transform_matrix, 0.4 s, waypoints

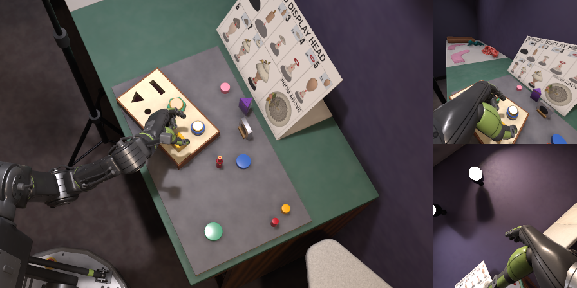R 403 -118 410, 19 98 -3, 95 -18 28, 96, tips 15 -12 123, 21 106 124, 4 106 125, -13 107 122, -28 104 102. L 401 495 139, 64 22 -74, 27 -96 -5, 39, tips 15 -10 125, 15 -83 126, 7 -44 74, -10 -40 66, -21 -39 59. Base. Camera 511 -65 1486, -1 36 -93, 99 12 3
right matrix: -0.264 0.945 0.192 0.403 0.083 -0.175 0.981 -0.118 0.961 0.275 -0.033 0.410; gripper: 0.096; thumb: 0.015 -0.012 0.123; index: 0.021 0.106 0.124; middle: 0.004 0.106 0.125; ring: -0.013 0.107 0.122; little: -0.028 0.104 0.102
left matrix: 0.724 0.267 0.636 0.401 0.166 -0.962 0.216 0.495 0.670 -0.050 -0.741 0.139; gripper: 0.039; thumb: 0.015 -0.010 0.125; index: 0.015 -0.083 0.126; middle: 0.007 -0.044 0.074; ring: -0.010 -0.040 0.066; little: -0.021 -0.039 0.059
base: 0.000 0.000 0.000

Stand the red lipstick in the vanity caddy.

right matrix: -0.265 0.945 0.192 0.404 0.083 -0.175 0.981 -0.118 0.961 0.276 -0.032 0.411
left matrix: 0.786 -0.217 0.579 0.472 -0.188 -0.976 -0.111 0.463 0.589 -0.022 -0.808 0.131; middle: 0.007 -0.043 0.073; little: -0.021 -0.039 0.060
